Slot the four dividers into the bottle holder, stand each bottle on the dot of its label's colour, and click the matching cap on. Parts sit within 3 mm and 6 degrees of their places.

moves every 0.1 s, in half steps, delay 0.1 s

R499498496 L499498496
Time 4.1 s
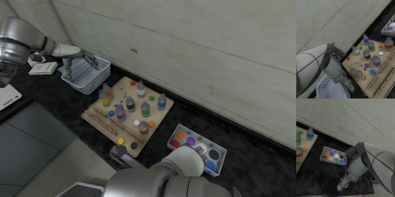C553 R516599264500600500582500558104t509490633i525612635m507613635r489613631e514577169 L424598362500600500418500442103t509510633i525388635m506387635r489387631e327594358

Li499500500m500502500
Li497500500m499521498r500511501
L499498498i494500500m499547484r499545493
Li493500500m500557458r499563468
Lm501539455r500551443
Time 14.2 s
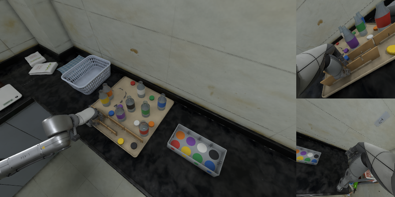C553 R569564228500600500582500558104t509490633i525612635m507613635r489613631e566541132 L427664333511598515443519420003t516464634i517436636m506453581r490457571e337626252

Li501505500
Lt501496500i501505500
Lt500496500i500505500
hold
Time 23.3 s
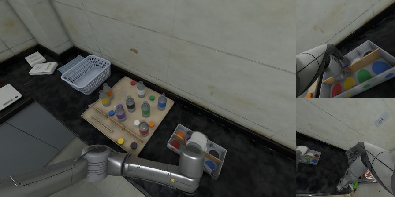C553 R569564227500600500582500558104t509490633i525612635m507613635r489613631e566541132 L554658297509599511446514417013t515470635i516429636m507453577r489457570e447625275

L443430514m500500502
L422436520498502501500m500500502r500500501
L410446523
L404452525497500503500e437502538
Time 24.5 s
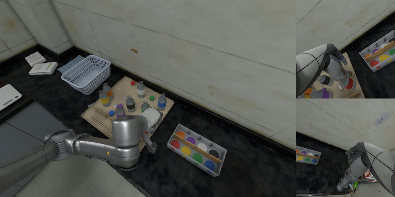C553 R569564228500600500582500558104t509490633i525612635m507613635r489613631e566541132 L499632311507599508443510418012t515470635i516429636m507453580r489457571e401628291

L396514526499500503500
L406534524500500504500
L422558520
L441572515
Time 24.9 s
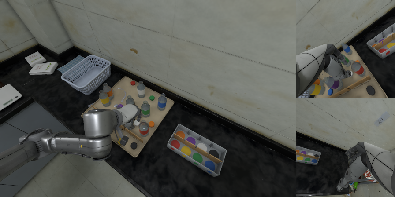C553 R568564228500600500582500558104t509490633i525612635m507613635r489613631e566541132 L478637316505600507443508419012t515470635i516429636m507453580r489457571e378628287

L464574508500500500500
L481564501
L491548499
L495528498
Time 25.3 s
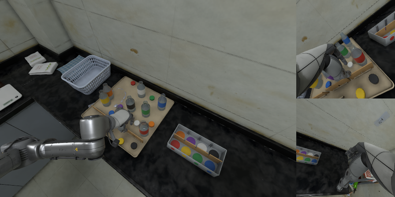C553 R569564228500600500582500558104t509490633i525612635m507613635r489613631e566541132 L471652318505600506442508419012t515470635i516429636m507453580r489457571e370630281

L499510498
L499502498
hold
hold
hold
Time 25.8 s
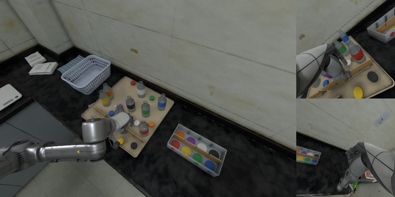C553 R569564228500600500582500558104t509490633i525612635m507613635r489613631e566541132 L471655318505600506443508419012t515470635i516429636m507453580r489457571e369631280

hold
L501498497
Le504496509
hold
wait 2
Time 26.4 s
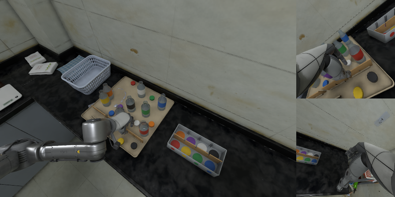C553 R569564228500600500582500558104t509490633i525612635m507613635r489613631e566541132 L471655318505600506443508419012t515470635i516429636m507453580r489457571e369630281

L500508496t500496500i500504500
L500520496t501494499i501506499m500500499r500500499
L500532496t500498500i500502500m499500500r499500500
L500538496t500499500i500501500r500500501
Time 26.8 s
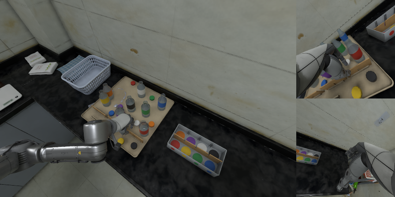C553 R569564228500600500582500558104t509490633i525612635m507613635r489613631e566541132 L471659317505600506443508419006t516466634i517433635m507453580r489457571e369632279

L501534497m500500501r500500501
L501522497500500500500
L499510498
hold
